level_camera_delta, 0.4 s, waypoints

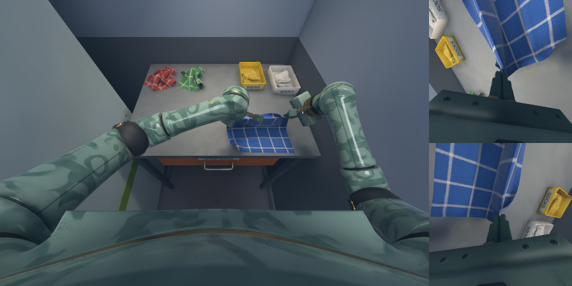R 313 471 405, -16 88 45, -50 -47 73, 2. L 86 463 398, 15 84 52, -56 51 -65, 2. Base. Head 0 60. Camera 1385, 0 87 50, 100 0 0

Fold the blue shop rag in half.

R504495511507475496502 L501494512506518506498 B500500500
